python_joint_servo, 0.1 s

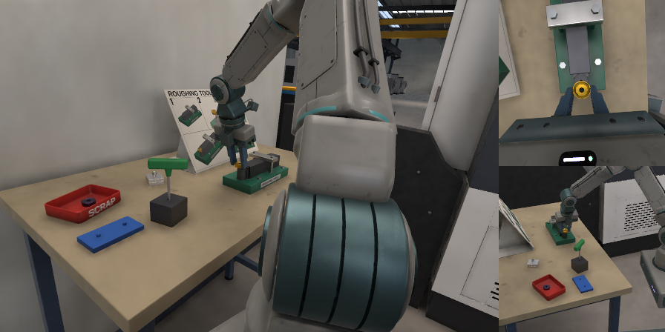R joints 51 35 37 101 -48 49 -93, 548 -276 88, 9 -30 -95, -97 -25 -1, 30. Torso joints 520. Base. Camera -47 198 338, 71 -62 -32, -63 -77 8
arm.servo_j([0.889, 0.609, 0.638, 1.758, -0.842, 0.853, -1.628])
arm.gripper.move(0.030)
torso.move(0.520)
base.move(0.000, 0.000, 0.000)

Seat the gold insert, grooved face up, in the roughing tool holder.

arm.servo_j([0.890, 0.617, 0.634, 1.750, -0.846, 0.851, -1.632])
arm.gripper.move(0.000)
